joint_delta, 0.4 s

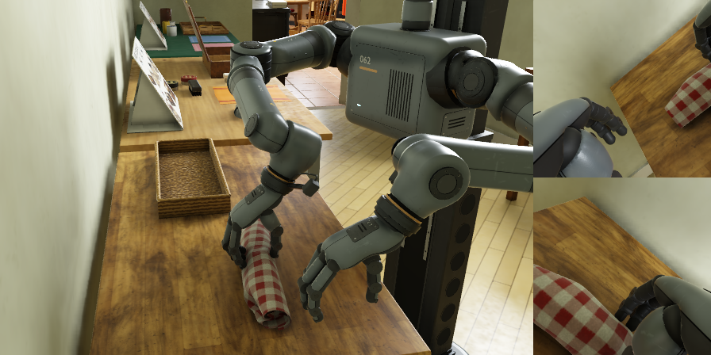R joints 88 15 -81 66 -118 83 -86, 553 124 55, -14 5 -99, 92 -37 -15, 44, tips 17 16 124, 26 78 125, 6 76 125, -15 71 121. L joints 12 75 -8 111 76 -61 3, 569 375 122, 1 0 -100, -92 39 -1, 74, tips 17 -1 124, 28 -92 125, 6 -92 125, -17 -92 121. Torso joints 597. Base. Camera 1005 828 578, -51 -76 -40, -83 55 1

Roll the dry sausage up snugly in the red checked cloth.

R429466589290675506267488t501506500i499494500m500495499r500498499 L501500500498502499498500t500500500i500500500m500500500r500500500 B500500500
